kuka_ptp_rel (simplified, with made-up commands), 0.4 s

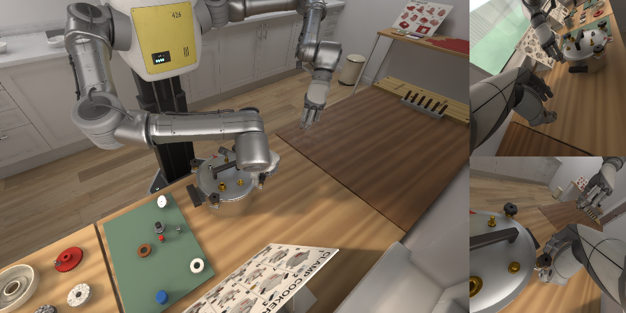R joints 69 30 -64 76 104 -68 -57, 660 6 158, 1 0 -100, -31 95 0, 40, tips 14 22 134, 26 77 135, 7 79 135, -11 43 71. L joints 71 80 -82 118 90 -35 -2, 603 271 232, 0 0 -100, -57 82 0, 32, tips 15 -27 135, 26 -74 136, 7 -75 136, -11 -43 71. Torso joints 801. Base. Camera 956 -342 703, -55 44 -71, 61 79 2

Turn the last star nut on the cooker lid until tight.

R: PTP_REL {A1 1.15, A2 -3.28, A3 1.38, A4 -6.26, A5 2.12, A6 -7.65, A7 -11.55}
R: GRIP(25.4)
R: SET_thumb({thumb_x 0.5, thumb_y 3.5, thumb_z 0.6})
R: SET_index({index_x -0.4, index_y -2.4, index_z 0.1})
R: SET_middle({middle_x 0.0, middle_y -5.4, middle_z 0.7})
L: PTP_REL {A1 0.11, A2 -0.02, A3 -0.03, A4 0.28, A5 -0.48, A6 -0.09, A7 0.58}
L: GRIP(31.6)
